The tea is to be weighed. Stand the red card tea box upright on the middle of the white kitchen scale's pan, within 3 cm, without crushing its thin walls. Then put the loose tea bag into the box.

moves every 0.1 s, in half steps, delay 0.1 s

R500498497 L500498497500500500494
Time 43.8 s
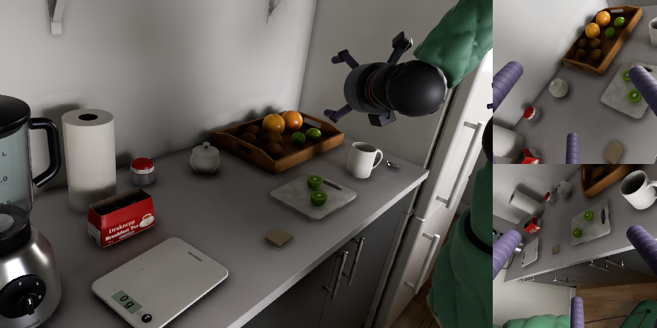C528 R665570493411537528539528587102e734478425 L554555440488529595599505511102e614467385

L490504498496498498500
L476512501492494497500
L455526502483488494500
L433540505476482490500
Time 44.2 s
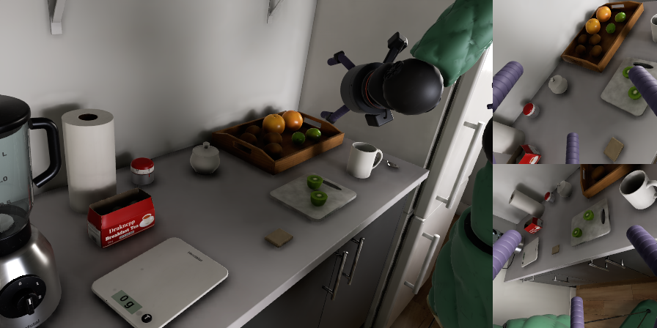C528 R665570493411537528539529587102e734478425 L552556441487533594599504513101e613467385

L416550505469476485500
R499496499 L409556506468472484500
L406556506466468485500
L408556505468466486500
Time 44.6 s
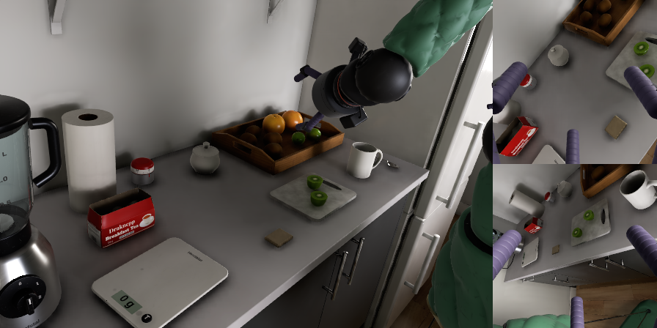C528 R665570493411537528539529587102e734478425 L538565442478550584597499526096e605466381

L409554506468466486500
L411554505469464488500
L412552506471462489500
L414550505472462491500
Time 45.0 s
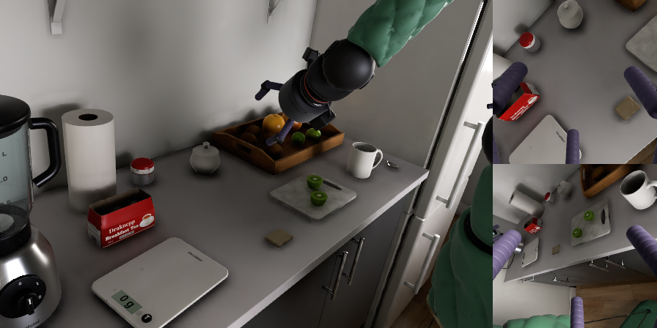C528 R665570493411537528539529587102e734478425 L524574443469565570590497543096e594467380

L418548504473462492500
L418548504473460495500
L419548502473458495500
L422546502475458497500
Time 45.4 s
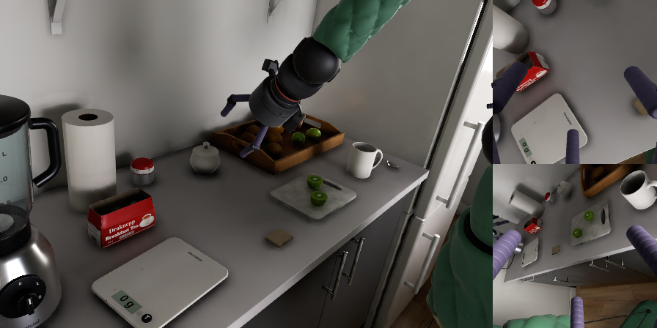C528 R665570493411537528539529587102e734478425 L507585445458578547576502565096e581471384

L425544502476458498500
L425542502476460501500
L428540502476458504500
L429538501477458505500
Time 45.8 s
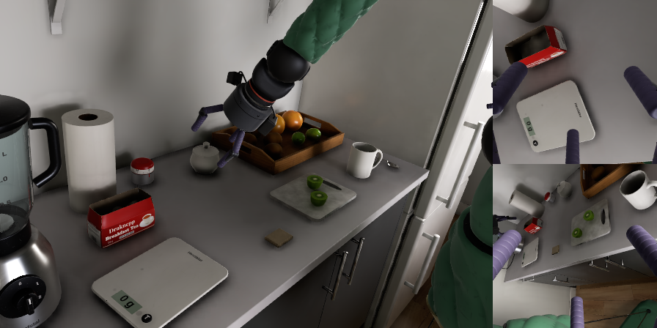C528 R665570493411537528539529587102e734478425 L494593445452584526561510579096e570478391

L432538501480458508500
L432536501481458509500
L435536501481458512500
L435534501481456512500
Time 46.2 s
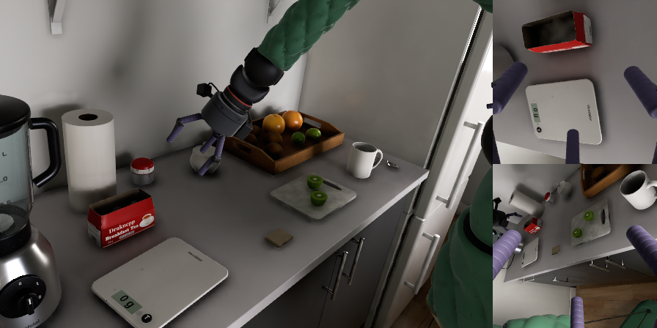C528 R665570493411537528539529587102e734478425 L480601446446584499535524590096e560488401

L438534501483456514500
L439532503485458517500
L442530503487458518500
L445530500488458520500
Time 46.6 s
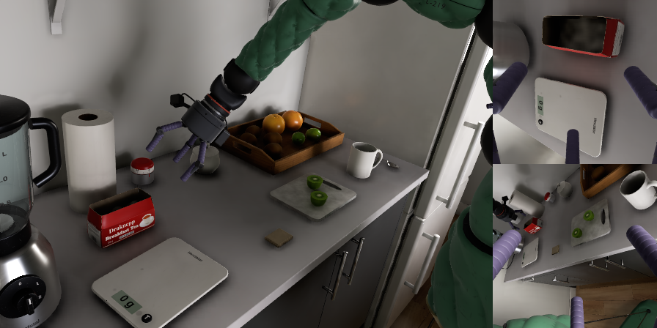C528 R664570493411537528539529587102e734478425 L469608446443578476509536593096e551501412

L446528499490458521500
L448528500491458522500
L450524500494460522500
L455522502495462521500
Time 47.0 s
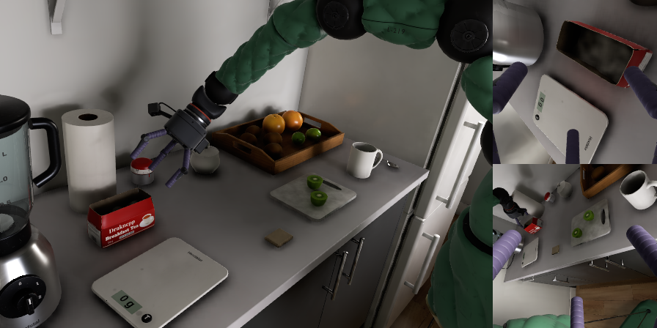C528 R664570493411537528539529587102e734478425 L459614447443569456481541589096e544516422

L465518501497468520500
L475514499498476516500
L486506497498486510500
L494498497
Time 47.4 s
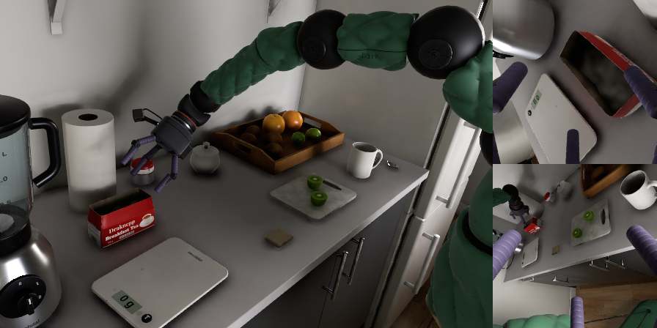C528 R664570493411537528539529587102e734478425 L453617447446563444460540583096e539531430

hold
L501496499
hold
hold
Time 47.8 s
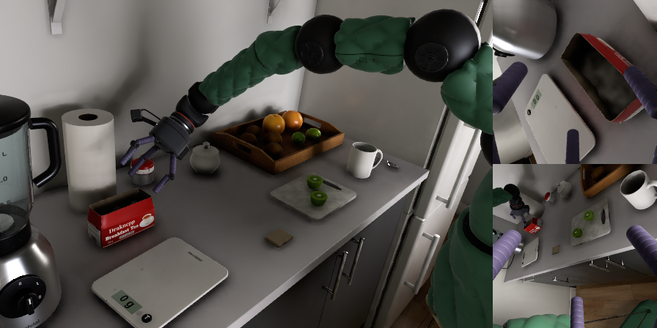C528 R665570493411537528539529587102e735478425 L452618447446562443458540582096e539533430

L497504494
L492518488
L482536478
L474554472
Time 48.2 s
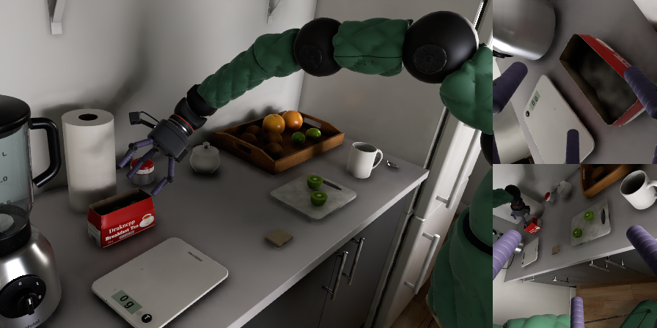C528 R665570493411537528539529587102e735478425 L451620446446562443458540582096e538534430

L470560468
L474556470
L478544474501500501500
L485532481
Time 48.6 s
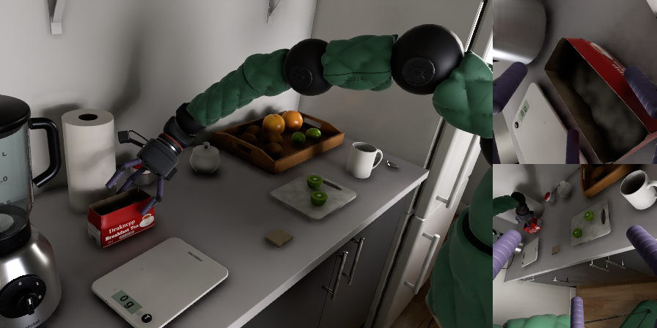C528 R664570493411537528539529587102e734478425 L446630441446562443458540582096e535543429

L490520487
hold
hold
L503496497500500500486
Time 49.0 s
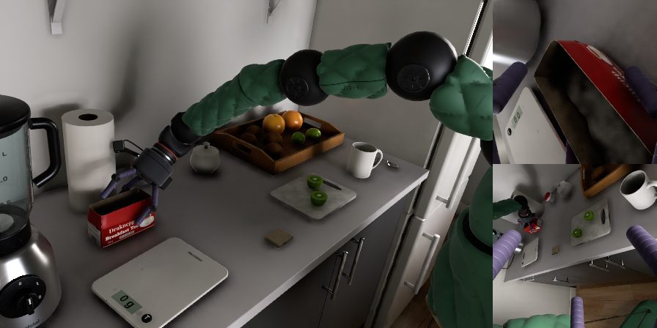C528 R664570493411537528539529587102e735478425 L444634439446562443458539582096e534548429

hold
hold
hold
L503496497500500500492
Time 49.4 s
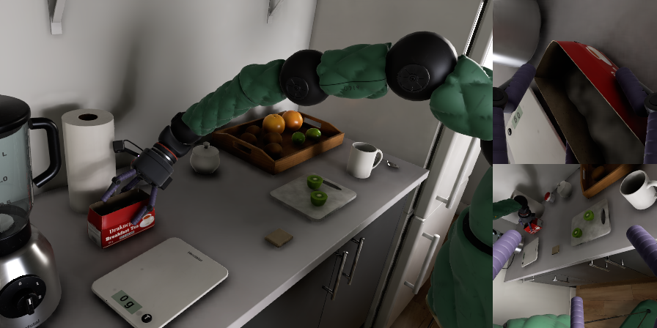C528 R664570493411537528539529587102e735478425 L444634439446562443458539582082e534548429

hold
hold
L503488497
L501472499
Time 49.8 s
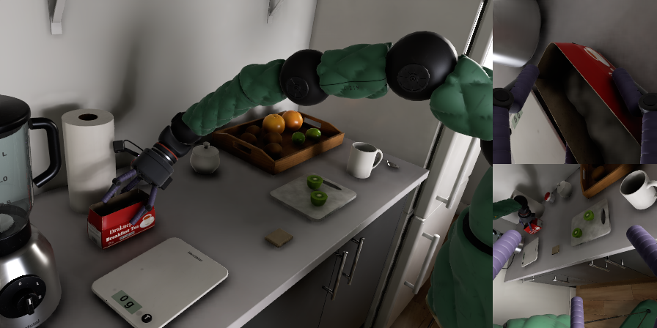C528 R664570493411537528539529587102e735478425 L444634439446562443458539582077e534548429

L501452499
L501436499
L503438497
L503448497
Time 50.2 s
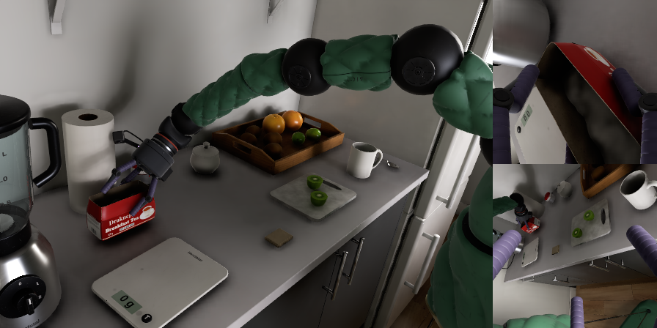C528 R664570493411537528539529587102e735478425 L444627439446562443458539582077e534543428

L503466497
hold
hold
hold
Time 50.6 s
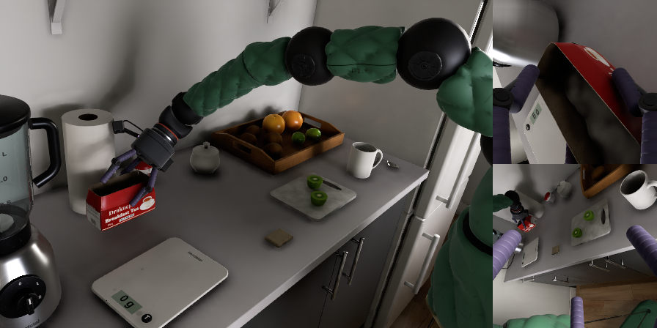C528 R664570493411537528539529587102e735478425 L444622439446562443458539582077e535538427

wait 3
L503492497
L504490496
L504490496
hold
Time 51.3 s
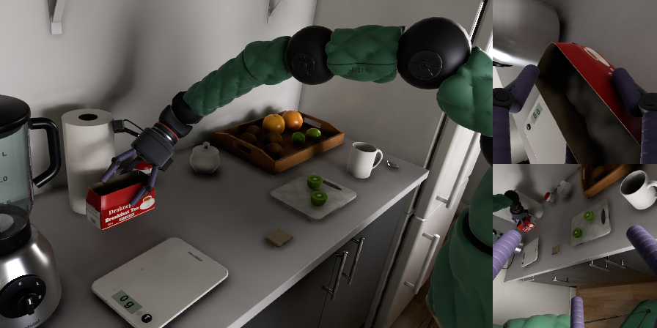C528 R664570493411537528539529587102e735478425 L444622439446562443458539582077e535538427

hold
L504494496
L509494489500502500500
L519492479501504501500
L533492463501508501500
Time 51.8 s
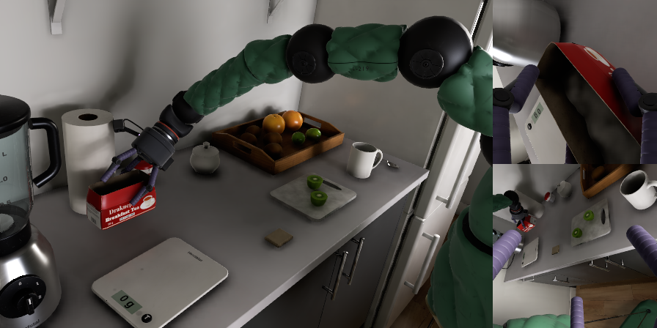C528 R664570493411537528539529587102e735478425 L444621439446562443458539582077e535536427

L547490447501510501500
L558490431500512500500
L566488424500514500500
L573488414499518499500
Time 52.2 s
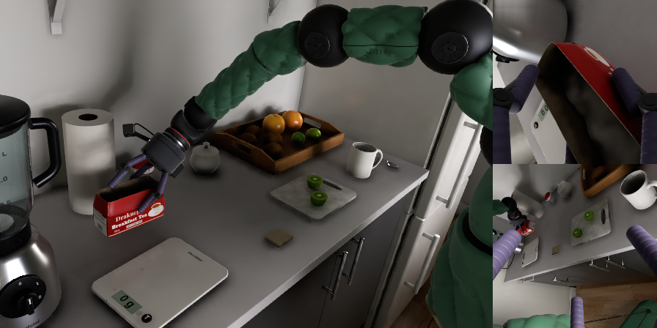C528 R664570493411537528539529587102e735478425 L451621431442561446463539584077e539527420

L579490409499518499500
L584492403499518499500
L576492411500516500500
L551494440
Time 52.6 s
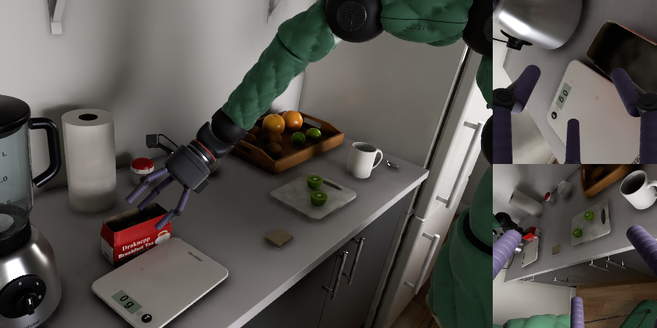C528 R665570493411537528539529587102e735478425 L463619418437561452472539588075e546514409

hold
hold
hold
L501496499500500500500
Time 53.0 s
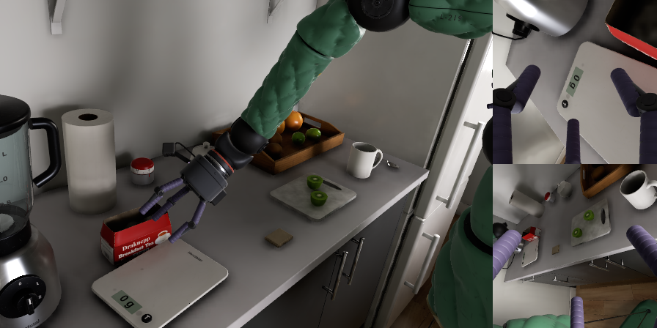C528 R665570493411537528539529587102e734478425 L471619408434561456477539589075e550510404

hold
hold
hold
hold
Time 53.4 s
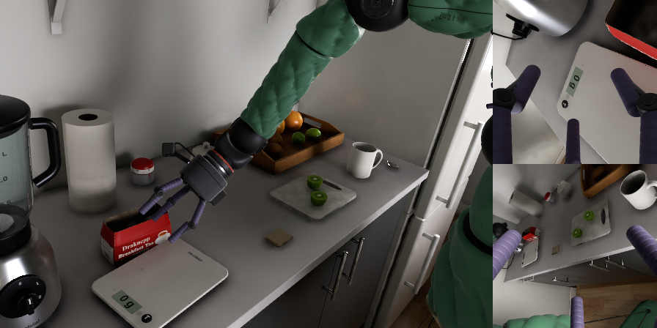C528 R664570493411537528539529587102e734478425 L471619408434561456477539589075e550509404

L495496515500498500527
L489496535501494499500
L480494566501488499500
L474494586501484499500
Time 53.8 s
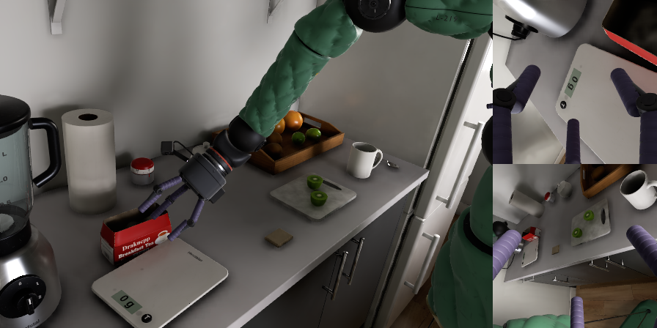C528 R665570493411537528539529587102e734478425 L470619411435562455476539589075e549510406

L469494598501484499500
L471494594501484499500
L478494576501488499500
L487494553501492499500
